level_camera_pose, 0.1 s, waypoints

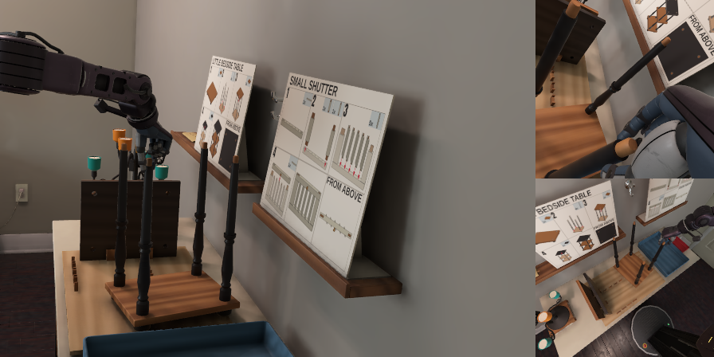R -238 295 1279, 0 100 -1, 36 1 93, 13, tips 13 22 104, 13 57 106, 6 37 53, -8 35 48, -18 35 43. Base. Camera 707, 2 23 97, 100 -9 0
R440574570500600499536501593013t500500500i500500500m500500500r500500500l500500500 B500500500

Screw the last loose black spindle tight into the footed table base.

R440574570500600499490501600014t500499500r500501500l501499501
